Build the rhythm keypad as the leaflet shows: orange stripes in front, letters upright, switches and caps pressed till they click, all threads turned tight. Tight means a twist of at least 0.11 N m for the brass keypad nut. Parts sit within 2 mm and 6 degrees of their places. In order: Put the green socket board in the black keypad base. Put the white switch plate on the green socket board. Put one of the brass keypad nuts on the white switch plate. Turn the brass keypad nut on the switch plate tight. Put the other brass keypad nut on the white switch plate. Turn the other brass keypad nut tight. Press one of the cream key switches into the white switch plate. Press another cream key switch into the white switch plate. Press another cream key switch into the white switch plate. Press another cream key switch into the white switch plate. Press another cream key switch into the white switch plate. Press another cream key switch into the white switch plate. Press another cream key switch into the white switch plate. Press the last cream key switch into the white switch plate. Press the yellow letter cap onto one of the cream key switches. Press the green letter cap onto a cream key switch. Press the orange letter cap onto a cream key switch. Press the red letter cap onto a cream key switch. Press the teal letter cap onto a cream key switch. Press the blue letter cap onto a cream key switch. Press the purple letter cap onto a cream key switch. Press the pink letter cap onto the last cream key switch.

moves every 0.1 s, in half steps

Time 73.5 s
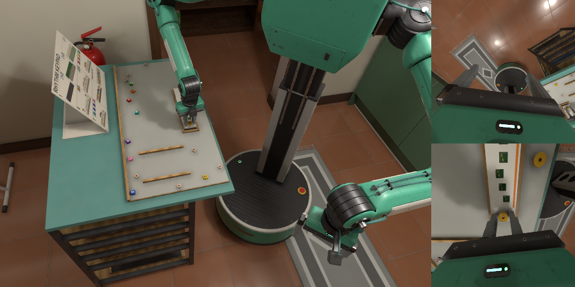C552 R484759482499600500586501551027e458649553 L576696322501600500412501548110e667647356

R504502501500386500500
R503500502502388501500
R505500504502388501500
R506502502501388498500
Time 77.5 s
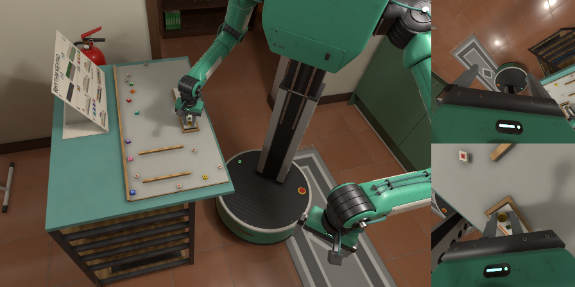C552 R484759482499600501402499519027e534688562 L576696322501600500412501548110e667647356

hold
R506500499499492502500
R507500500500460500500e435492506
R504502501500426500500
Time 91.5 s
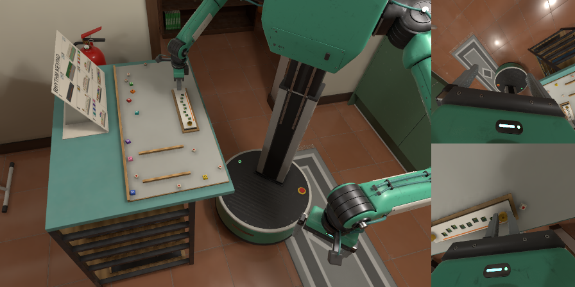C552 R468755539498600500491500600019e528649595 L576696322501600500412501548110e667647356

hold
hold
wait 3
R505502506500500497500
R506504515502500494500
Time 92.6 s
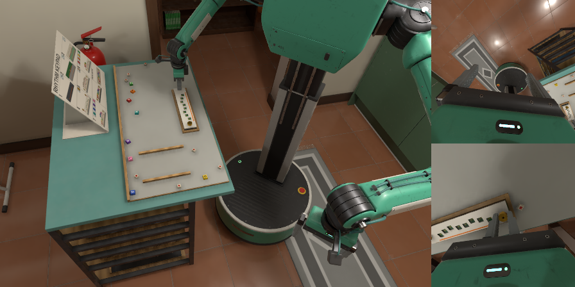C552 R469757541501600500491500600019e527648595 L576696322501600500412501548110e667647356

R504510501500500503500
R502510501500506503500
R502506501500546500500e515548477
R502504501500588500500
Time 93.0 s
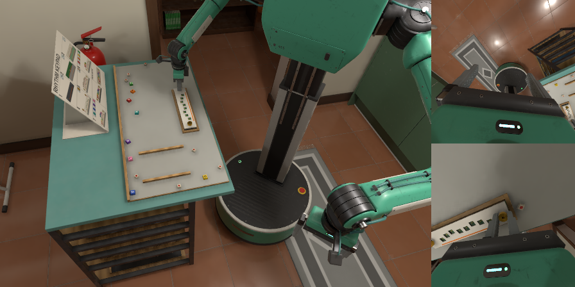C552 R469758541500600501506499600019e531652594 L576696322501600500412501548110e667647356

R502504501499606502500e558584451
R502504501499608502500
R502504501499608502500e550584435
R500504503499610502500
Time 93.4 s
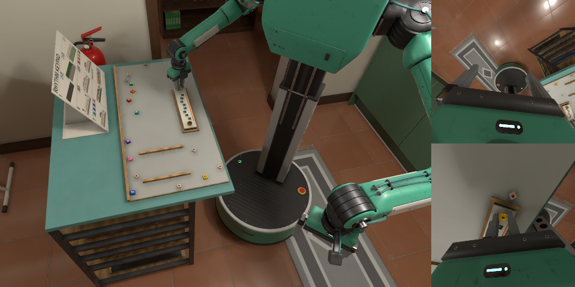C552 R469758541500600500577500564019e548667584 L576696322501600500412501548110e667647356

R500504503499610502500e536580420
R500502503500610503500
R502502504500608503500e522574409
R502502504499608502500
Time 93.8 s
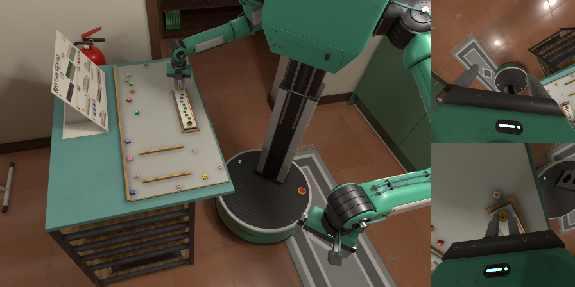C552 R470758541500600500599500485019e560681567 L576696322501600500412501548110e667647356

R503502502499608502500
R503502502500610500500e491544440
R503502502500610500500e479526471
R503502502499608502500e477516485
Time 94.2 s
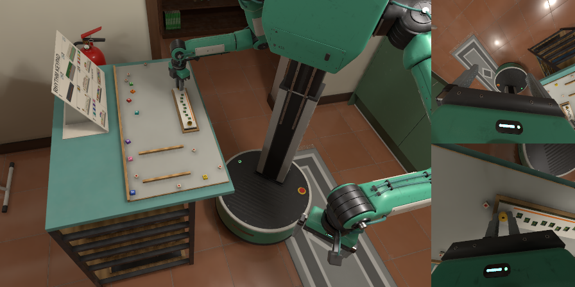C552 R470758541500600500555500416019e564688554 L576696322501600500412501548110e667647356

R503502502499608502500e473510499
R503502502500608500500e472508501
R503502502500608500500e472512494
R502502504500608500500e473514489
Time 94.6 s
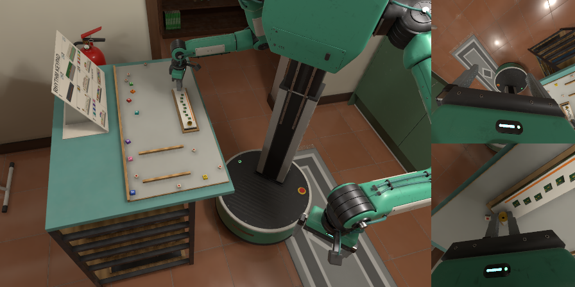C552 R470758541500600500485500401019e565688554 L576695322501600500412501548110e667647356

R502502504500608500500e472512497
R502502504499608502500e471512498
R502502504499608502500e473514492
R502502504500608500500e471512495
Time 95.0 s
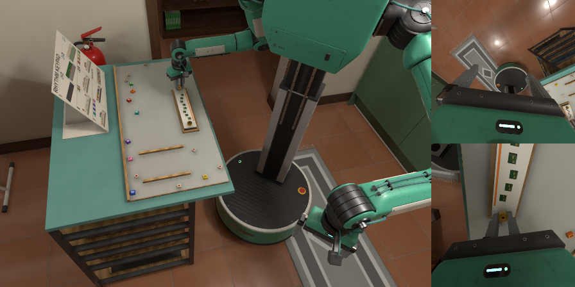C552 R470758540500600500411500454019e565689553 L576696322501600500412501548110e667647356

R502502504500608500500e470510500
R502502504499606502500e472512497
R501502506499608502500e473514492
R501502506500608500500e475518481
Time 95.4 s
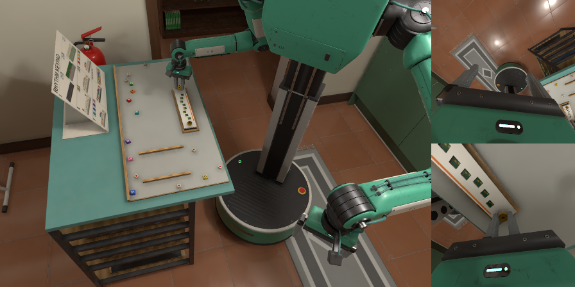C552 R470758540500600500406500535019e565689552 L576696322501600500412501548110e667647356

R501502506500608500500
R500502507500600500500
R501502506500562500500
hold
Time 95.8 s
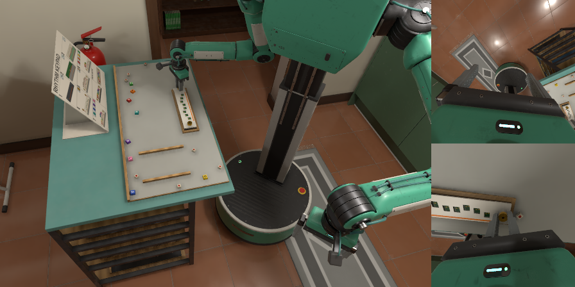C552 R470759540501600500449500586019e566695540 L576696322501600500412501548110e667647356

hold
hold
R502502504502500501510
R503502502502492501508
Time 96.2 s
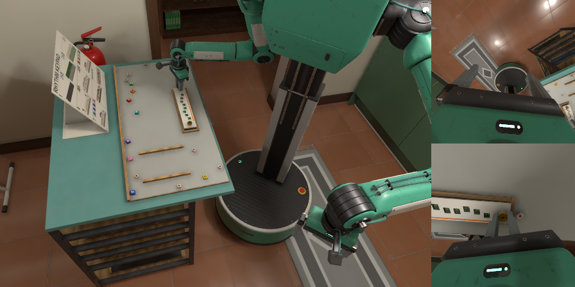C552 R470759541500600500451500587029e566695539 L576696322501600500412501548110e667647356

R503502500499450502500
R503500500500406500500
R504502501500388500500
R504502501500388500500e449456600
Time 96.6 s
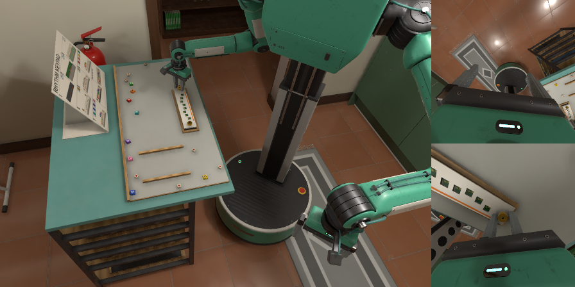C552 R470759541500600500410500544027e564688554 L576696322501600500412501548110e667647356

R506502499500388500500
R506502499500386500500
R503500500500386500500
R504500501498388499500
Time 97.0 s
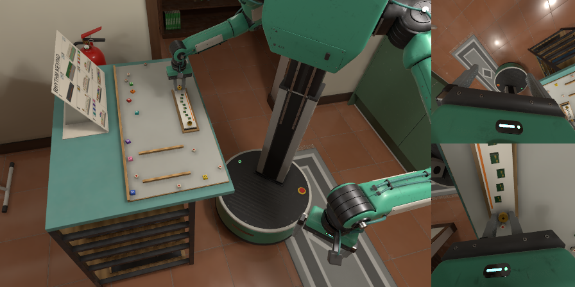C552 R470759540500600501409500460027e555675575 L576696322501600500412501548110e667647356

R504502501498388499500
R504502501497388500500
R504500501497388500500
R504500501500388500500
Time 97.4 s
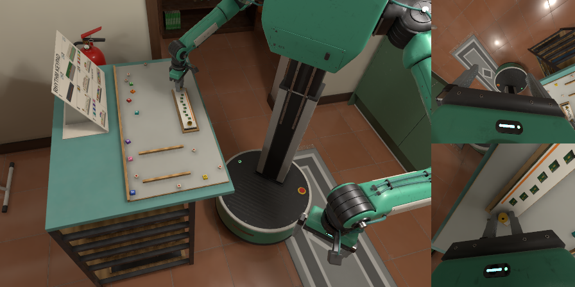C552 R469759540500600500472500404027e540659590 L576696322501600500412501548110e667647356

R503502502500388500500
R502502501498388499500e423472512
R502500501500388500500e462504496
R504500501499388502500e476512492
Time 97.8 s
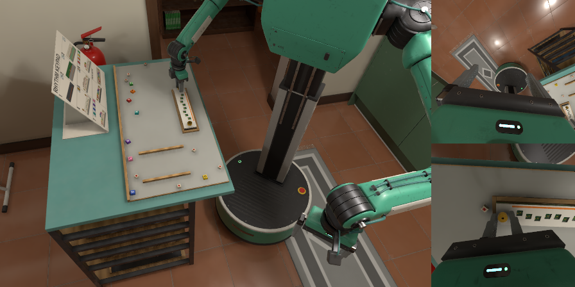C552 R469759540500600501556501417027e528650595 L576696322501600500412501548110e667647356

R504500501499388502500e476512492
R504500501500388500500e466508492
R504502501500388500500e465506493
R502502501500388500500e469510491
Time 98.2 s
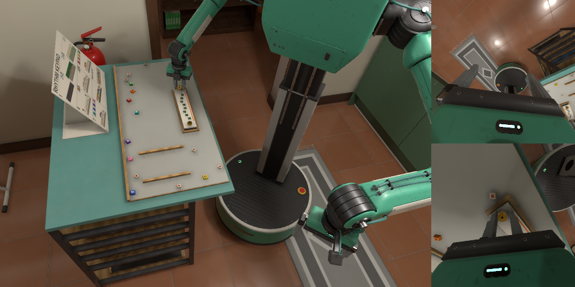C552 R469759540500600501599501489027e527649595 L576695322501600500412501548110e667647356

R502502501500388500500e474514491
R504500501500386500500e477514490
R504500501500388500500e477514490
R504502501500396500483e474514491
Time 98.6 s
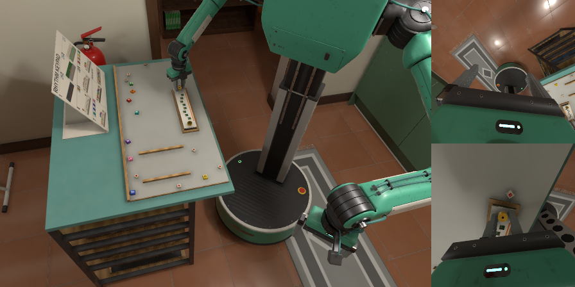C552 R469759541500600501573500569027e527649595 L576695322501600500412501548110e667647356

R504502501498436499500e474514491
R504502501498478499500
hold
R503502500500508500500
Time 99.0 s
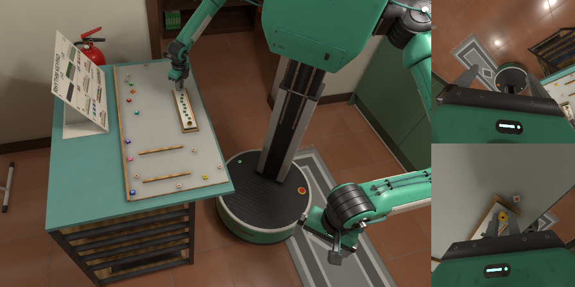C552 R469759541500600500550500587021e526649595 L576696322501600500412501548110e667647356

R503502500500548500500
R503502500500590500500e551574463
R503502500502608501500
R503502500500612503500
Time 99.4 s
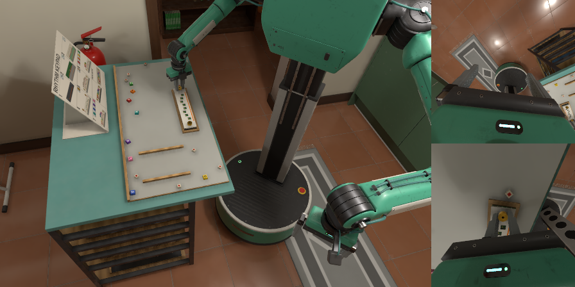C552 R469759540500600501589499546021e539659590 L576696322501600500412501548110e667647356

R503500500499612502500e553584434
R503500500499612502500
R502500501499612502500e536580420
R502500501499612502500
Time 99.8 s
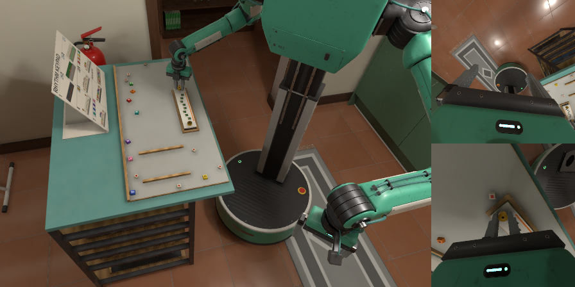C552 R470759540500600501596500473021e555674576 L576695322501600500412501548110e667647356

R502500501499612502500e522576409
R502500501499610502500
R503500500499610502500
R504500501500612500500e492542438
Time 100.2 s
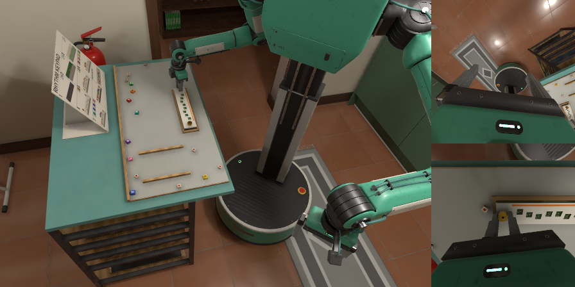C552 R470759541500600500542500409021e564687557 L576696322501600500412501548110e667647356

R504500501500612500500e477520477
R504500501500610500500e474510495
R506500499499610502500e474510498
R506500499499612502500e475512496
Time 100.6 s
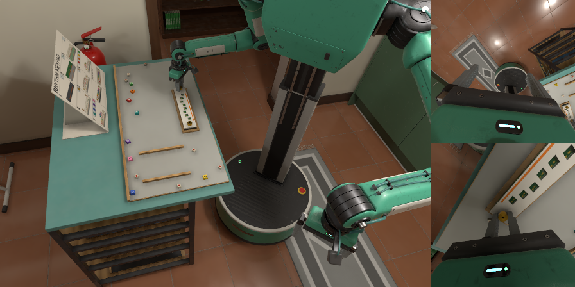C552 R470759541500600501459501409021e565688554 L576695322501600500412501548110e667647356

R506500499497612500500e475516486
R506500499497610500500e475516486
R504500498497610500500e472512494
R504500498497612500500e471510498
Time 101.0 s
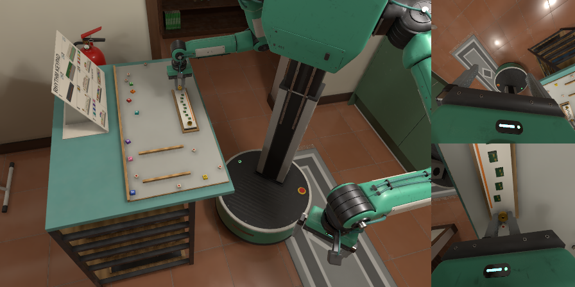C552 R470759541500600501402500483021e565689552 L576696322501600500412501548110e667647356

R504500498497610500500e472510501
R504500498497610500500e472510501
R504500498497612500500e476524472
R501500498499612502500
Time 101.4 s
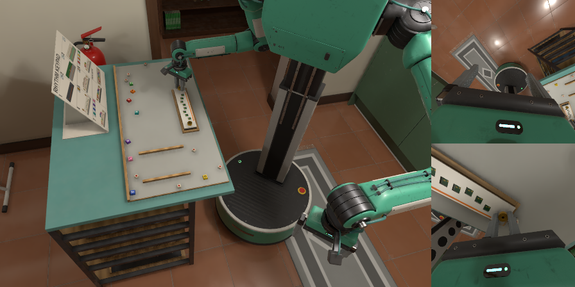C552 R471759541500600500423500563021e566690551 L576695322501600500412501548110e667647356

R500498500499610502500
R500498500499602502500
R502500501500564500500
R502500501500522500500
